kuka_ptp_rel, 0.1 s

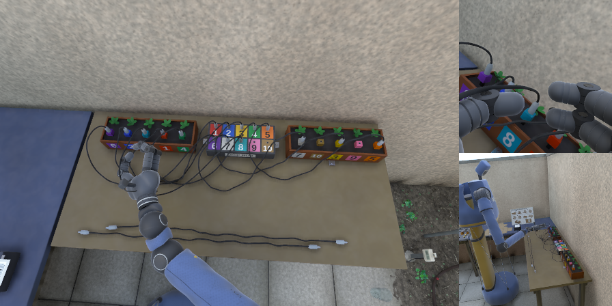R joints 13 26 -58 106 31 -18 85, 756 50 188, 91 40 -8, 39 -81 44, 22, tips 0 -23 159, 15 22 160, -15 22 160. Torso joints 926. Base. Camera 423 -279 927, 40 2 -91, 2 -100 -1

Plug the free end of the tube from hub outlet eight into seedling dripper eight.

PTP_REL {A1 2.00, A2 3.10, A3 -1.60, A4 1.69, A5 -4.14, A6 0.40, A7 -1.84}
GRIP(22.7)
